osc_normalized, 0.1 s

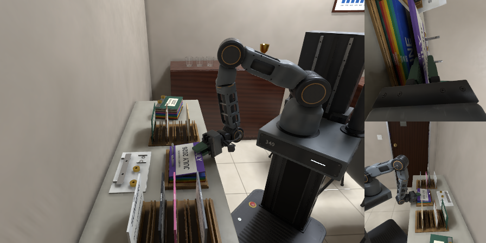R 384 -248 66, 96 -23 -15, 13 -12 98, 14. Base. Camera 908 212 569, -61 -64 -46, -72 70 -1

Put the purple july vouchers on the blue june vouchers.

[-0.065, 0.020, 0.002, 0.000, 0.000, 0.000, 0.71, 0.000, 0.000, 0.000]
